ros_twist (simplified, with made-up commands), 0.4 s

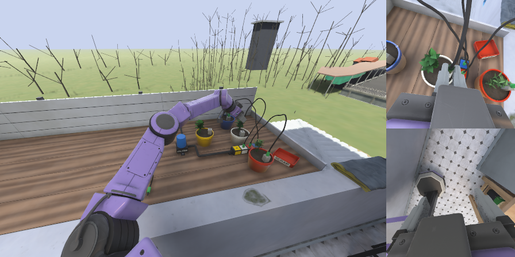R 407 -423 374, 0 0 -100, 0 -100 0, 94. L 786 275 195, 63 -39 -67, -52 -85 0, 12. Base. Head 41 33. Camera 118 59 549, 63 56 -54, 66 -75 0

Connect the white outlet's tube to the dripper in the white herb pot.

right_twist: {linear: {x: 0.000, y: 0.000, z: 0.000}, angular: {x: 0.00, y: 0.00, z: 0.00}}
right_gripper: {position: 0.094}
left_twist: {linear: {x: 0.003, y: 0.000, z: -0.001}, angular: {x: -0.01, y: -0.01, z: 0.00}}
left_gripper: {position: 0.000}
cmd_vel: {linear: {x: 0.000, y: 0.000}, angular: {z: 0.000}}
head: {pan: 0.00, tilt: 0.00}
